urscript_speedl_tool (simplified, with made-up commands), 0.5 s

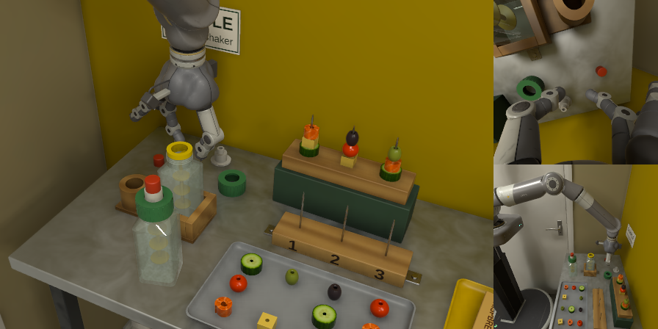R -95 574 864, -3 100 7, -74 -7 67, 36, tips 0 -31 176, 30 124 157, 0 29 178, -30 124 157. Base. Camera 1500, 1 59 81, 100 -2 0

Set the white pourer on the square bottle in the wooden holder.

speedl(in_tool([-0.086, -0.038, -0.016, -0.16, -0.28, -1.13]), a=5)
rq_move(194)
set_thumb([0.000, 0.000, 0.000])
set_index([0.000, 0.000, 0.000])
set_middle([0.000, 0.000, 0.000])
set_ring([0.000, 0.000, 0.000])
set_base([0.000, 0.000, 0.000])
